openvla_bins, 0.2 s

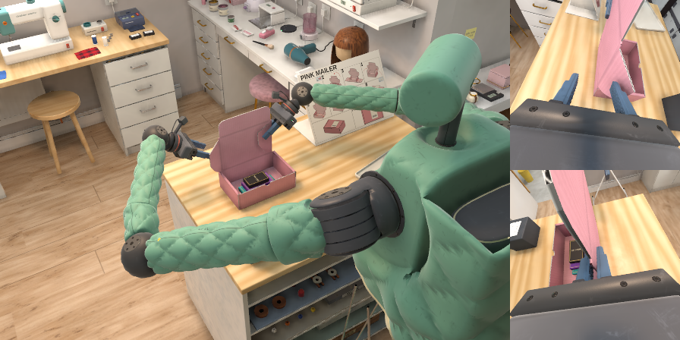R 36 -132 1881, -68 73 7, -51 -54 67, 8. L -178 -69 1814, 75 18 64, 46 55 -70, 59. Base. Camera 1251, -4 -78 -63

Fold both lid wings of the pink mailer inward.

128 128 127 128 128 128 0 148 132 123 128 128 128 138 128 128 128
